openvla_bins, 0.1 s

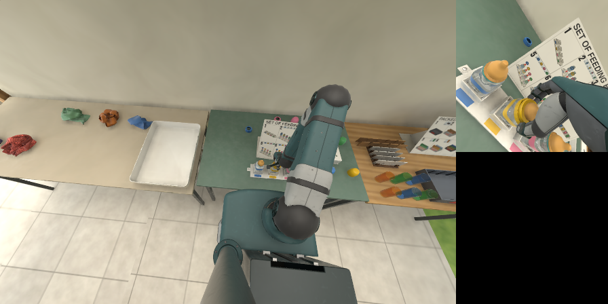R 317 79 982, 18 61 78, 5 -79 61, 52, tips 15 14 124, 24 81 125, 7 80 126. Base. Camera 1037, 0 -47 -88

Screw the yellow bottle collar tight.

128 128 128 136 131 171 98 128 128 128 128 128 128 128 128 128 128 128 128
